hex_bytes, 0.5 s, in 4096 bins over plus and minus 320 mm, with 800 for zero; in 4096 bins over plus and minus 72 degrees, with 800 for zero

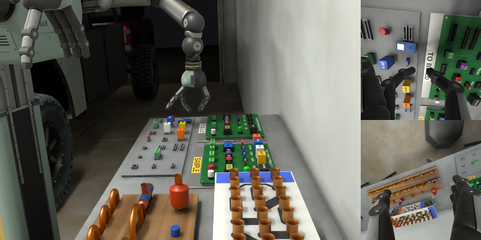R -252 74 788, 0 100 0, 37 0 93, 126, tips 0 -75 145, 23 74 147, 0 74 147, -23 74 147. L 32 369 1474, -2 100 0, 100 2 -10, 22, tips 0 21 145, 23 -101 131, 0 -19 147, -23 -99 132. Base. Camera 448, -2 27 96, 100 6 0

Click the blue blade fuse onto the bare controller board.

8007FF8008008008000008008008008008008008008008008008008007E672F8987E480B80CD1C8008008008007FA7FA8008008008007F97FD800800800
